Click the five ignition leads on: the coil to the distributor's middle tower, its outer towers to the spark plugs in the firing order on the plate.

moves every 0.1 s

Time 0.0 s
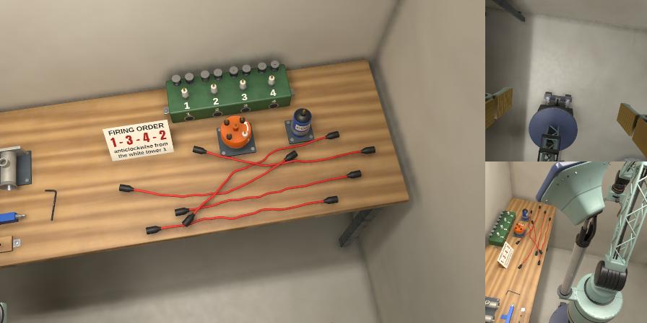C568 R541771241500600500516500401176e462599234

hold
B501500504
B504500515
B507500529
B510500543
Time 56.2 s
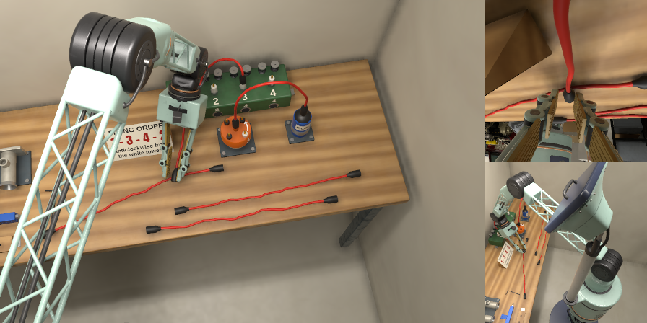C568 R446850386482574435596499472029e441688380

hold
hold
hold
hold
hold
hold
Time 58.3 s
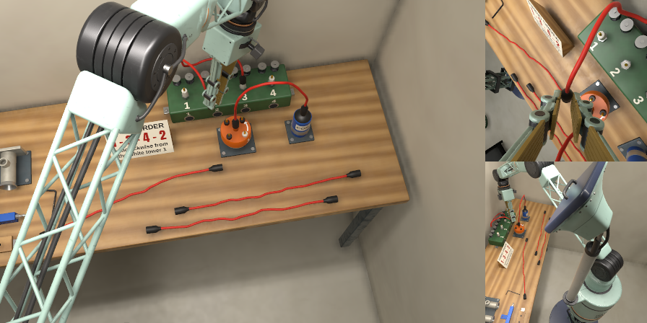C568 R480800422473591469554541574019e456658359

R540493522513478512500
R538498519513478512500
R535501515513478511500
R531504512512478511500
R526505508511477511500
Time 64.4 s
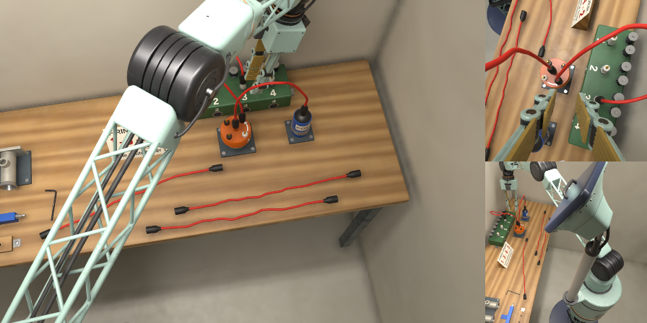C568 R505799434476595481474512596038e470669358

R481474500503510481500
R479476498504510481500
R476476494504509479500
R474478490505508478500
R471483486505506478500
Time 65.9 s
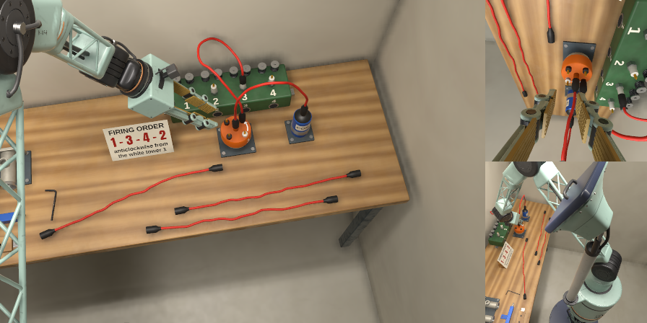C568 R473804406562578504491502600038e413631353

R496545477501496489500
R498548477502495491500
R499550478503495493500
R500548479503497495500
R500544482502497497500
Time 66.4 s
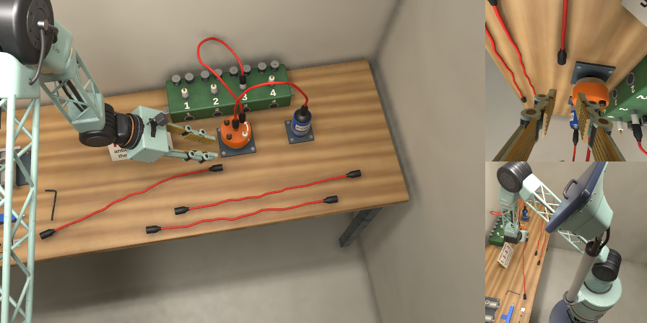C568 R472830394573568513483500599038e409655372

R500535485501498499500
R500526488
R500514494
R500505498
R500500499
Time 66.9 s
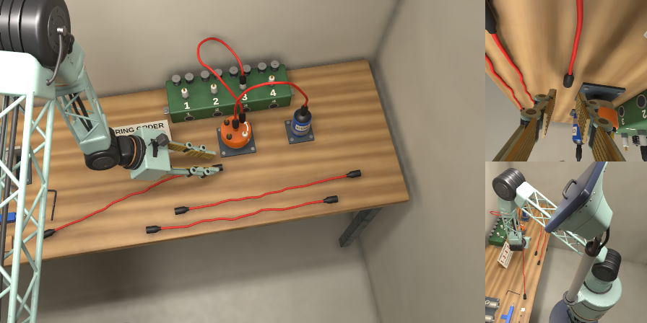C568 R471842389573566515481499598038e410668378

hold
R501501500
R503508501500499498500
R505517502500499497500
R506520502500499497500
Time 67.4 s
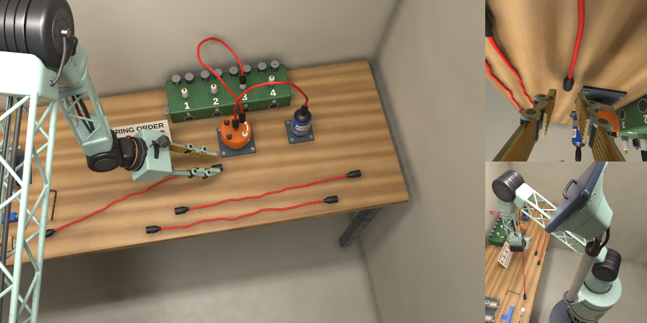C568 R473846390574565515480499598038e410672380

R506517501
R505513501
R504510501
R502506501
R501503500
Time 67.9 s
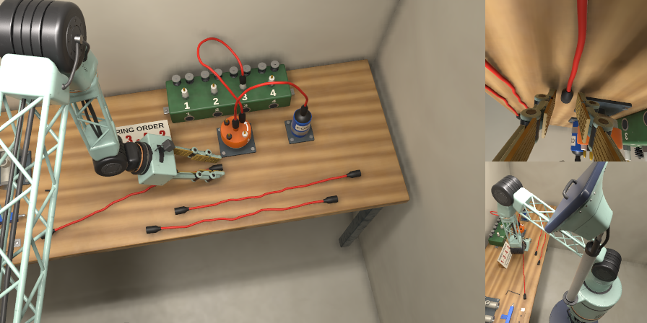C568 R475852390575564516480500598038e412680383

hold
hold
hold
R500500500501500500462
hold
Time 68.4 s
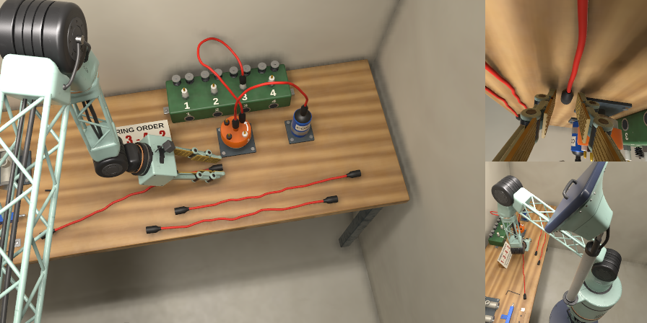C568 R475852390575564516480499598038e413681383

R500501500500500500500
hold
R500500501
hold
R500500500
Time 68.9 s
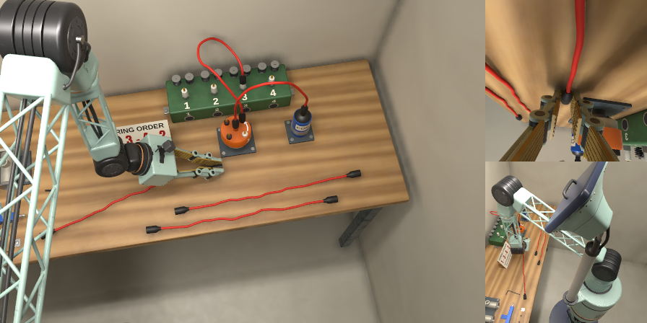C568 R475853390575564516480499598019e413681383

hold
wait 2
R500489500504504500500
R500478500508508501500
R499477500512513501500
R500484501515517501500
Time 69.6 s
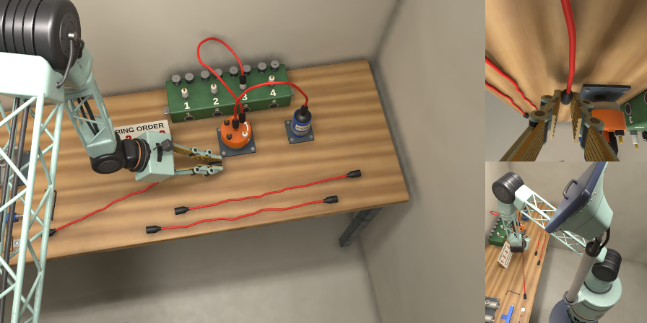C568 R475846390576563515491488599019e411674381

R500489503518520501500
R500490503519521501500
R499492503519521501500
R499493503519521501500
R499492504520520500500
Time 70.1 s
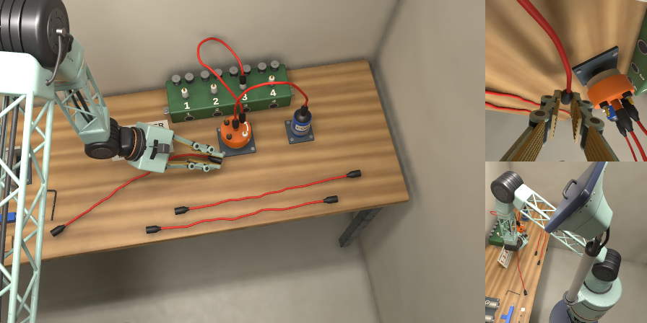C568 R475840392579561507528454584019e408671380

R499492505519520500500
R499491506520520501500
R500490506520520501500
R500490506520520501500
R500490507520520501500
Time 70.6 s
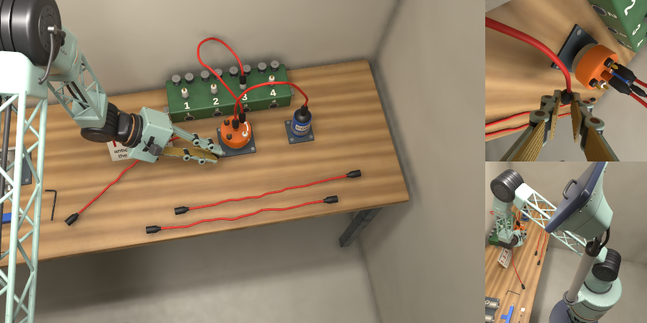C568 R475835395580561499554429545019e406667378

R500490507520520501500
R500489508520519501500
R500490508520519500500
R500490509520520500500
R501491509520520501500
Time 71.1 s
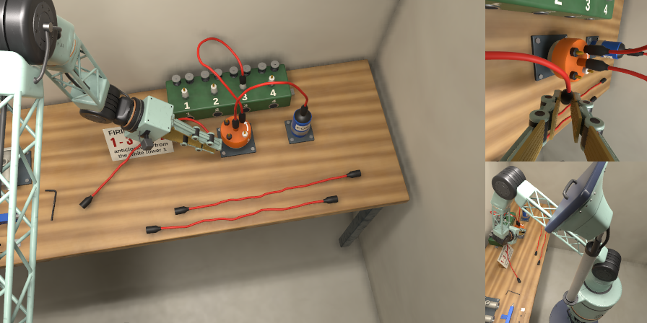C568 R474830399578563493562422492019e406662376

R501491509520520501500
R501491508520520501500
R501492510520520501500
R502492510520520501500
R502493510520520501500
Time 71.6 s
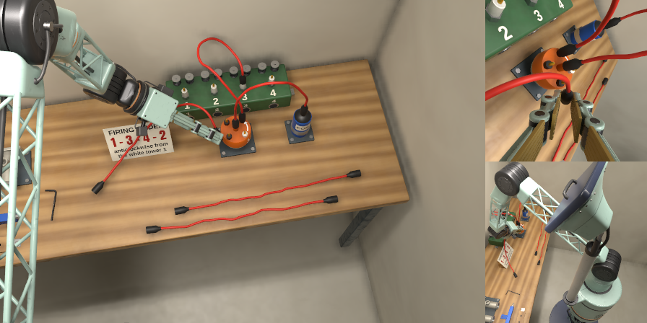C568 R475825404573567488550436442019e409658373

R503494511520520500500
R504494512520520500500
R504494513519520501500
R504493513519520501500
R505494514520520501500
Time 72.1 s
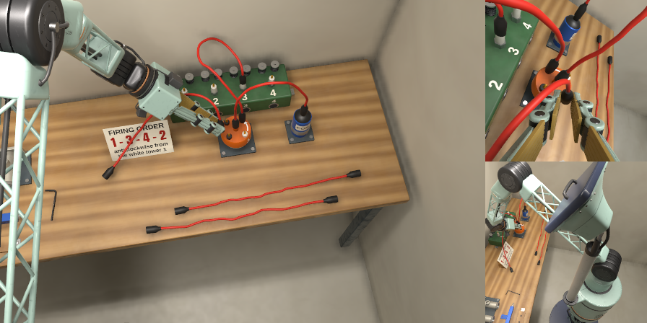C568 R477822411568572486519464409019e413655371

R505495514519520500500
R505495514517518500500
R505496513514515500500
R505496512512511500500
R505497511510508500500
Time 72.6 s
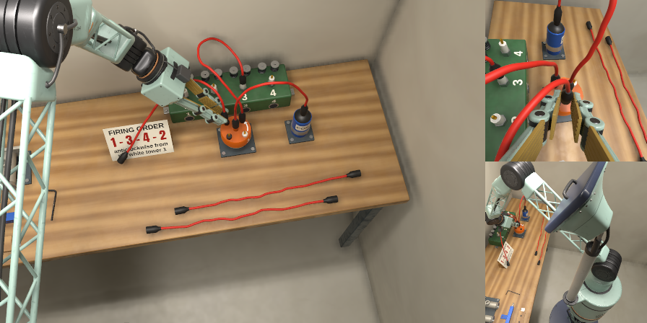C568 R480819418564576487488493401019e416654369

R503498507506505500500
hold
hold
hold
hold
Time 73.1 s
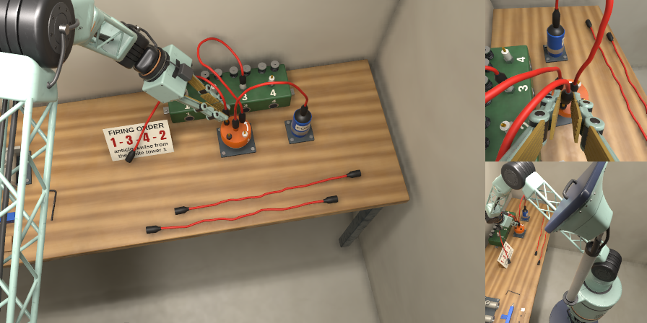C568 R481819420563577488484498401019e417653369

hold
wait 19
R500506501501503500500
R500512502503504500500
R501514502502503500500
R500512500
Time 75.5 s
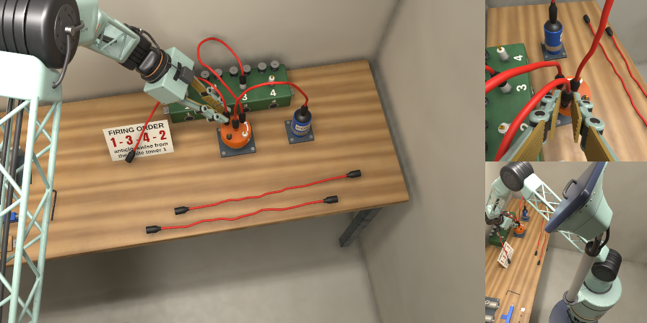C568 R481823420563577487479500402019e418657371

R500511500
R500512500
R501513500501500501500
R501515500
R502517500501499503500
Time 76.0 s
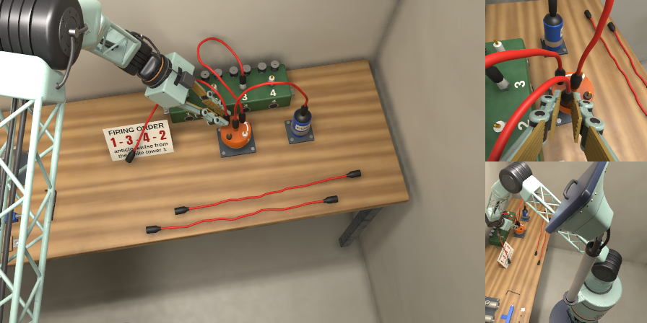C568 R481828420563577488480501402019e418661374

R503522500
R503520499501500504500
hold
R503518499
hold
R502517499
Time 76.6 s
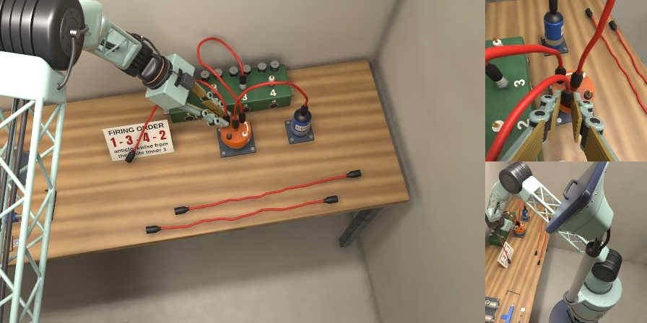C568 R481829420563577488480501402019e418662374

R501511500500500502500
R500505500500500501500
R500501500500500501500
R500499500
R500498500
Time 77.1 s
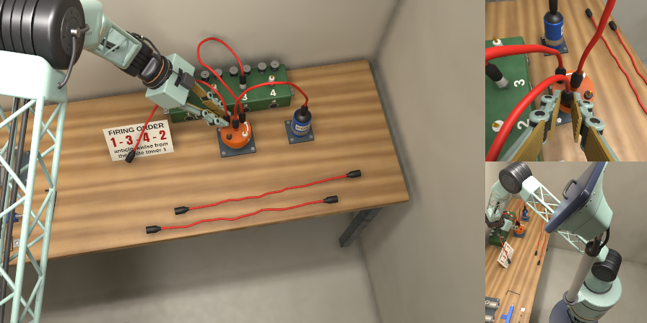C568 R481829420563577488480501402019e418661374

hold
hold
R500498500500500500510
hold
hold
hold
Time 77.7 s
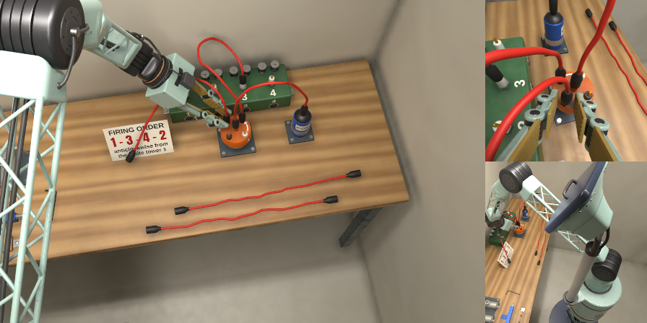C568 R481829420563577488480501402030e418661373

hold
hold
R493493501
R486484502500500500508
R478474504
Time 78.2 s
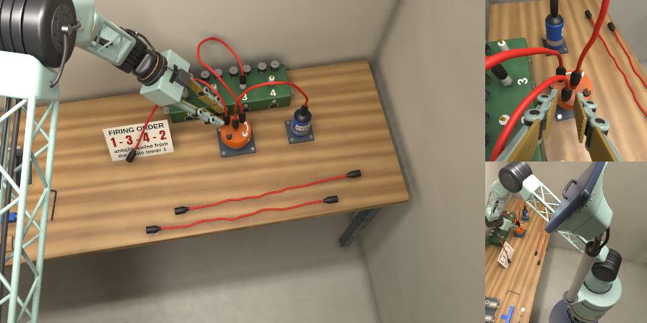C568 R477824421563577489480502402036e416658372

R473469504501501502500
R467462504504505506500
R464458503506510510500
R466464501507516514500
R471475499507519517500
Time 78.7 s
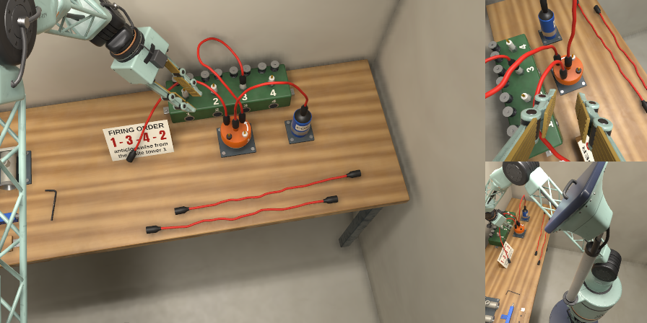C568 R459805423549587488464508407038e409640361

R475485495506520519500
R476493493505520521500
R476501490505520521500
R477506487505520521500
R476512484504521521500
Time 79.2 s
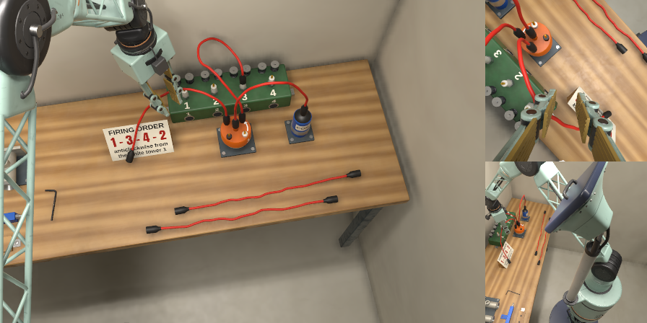C568 R445804417512598487432499427038e418631353

R476517483503521521500
R475522482502521521500
R475525482502522521500
R475529482501522520500
R476532481500522520500
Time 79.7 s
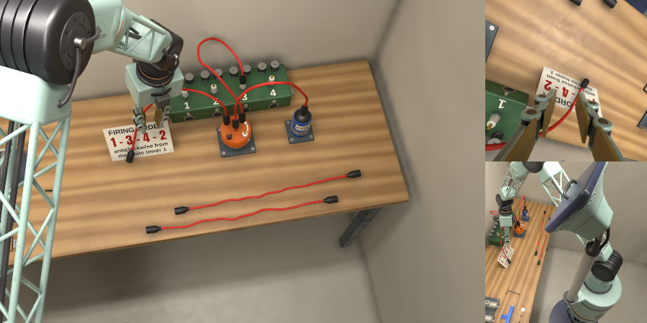C568 R431817408475597493413475458038e431635352

R476533482500522519500
R479532484500522518500
R482529485500522516500
R485527487500521514500
R488523488500519511500
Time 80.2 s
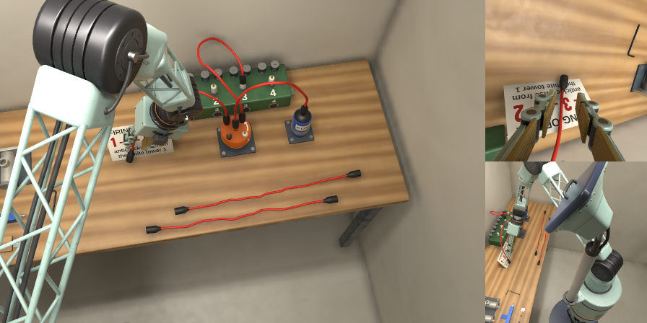C568 R421832400451587508413451494038e446647356

R491520490500517509500
R492517490499513507500
R493516491498508505500
R495510495499504502500
hold
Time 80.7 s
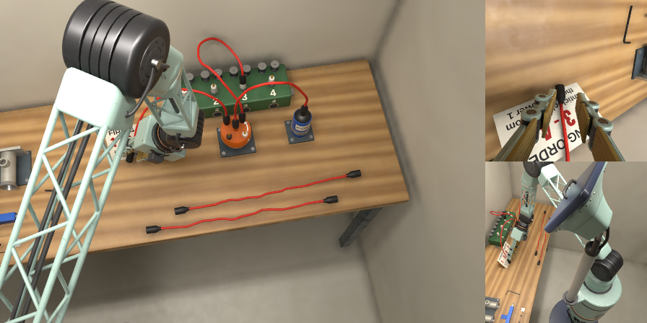C568 R417840396446582516418444509038e452655359

R500500499
hold
hold
hold
R497503501498499494492
